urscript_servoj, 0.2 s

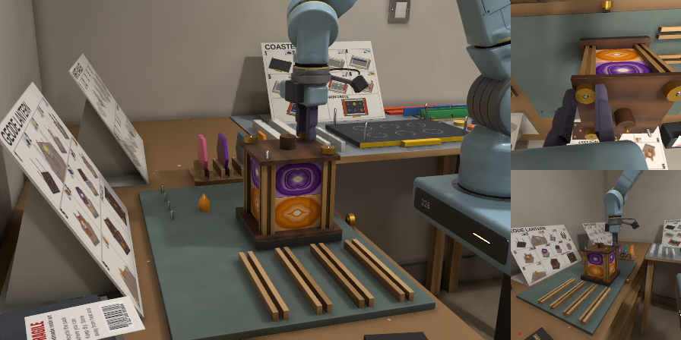R joints 2 18 -1 123 -12 46 -26, 454 -20 179, 0 0 -100, -18 98 0, 23. Torso joints 529. Base. Camera 806 905 406, -25 -92 -29, -97 26 0
servoj([0.0320, 0.3061, -0.0215, 2.1422, -0.2012, 0.8110, -0.4542])
rq_move(173)
set_torso([0.529])
set_base([0.000, 0.000, 0.0000])

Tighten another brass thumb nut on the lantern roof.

servoj([-0.0560, 0.3169, -0.1280, 2.1271, -0.1495, 0.8191, -0.0398])
rq_move(193)
